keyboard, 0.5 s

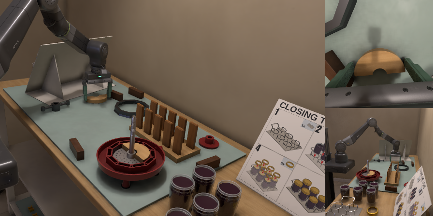R -253 562 1338, 0 100 0, -84 0 -55, 107. Base. Camera 600, 4 40 91, 99 -10 0

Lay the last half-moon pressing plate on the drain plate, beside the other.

> d8 r29 s48 e5 x9
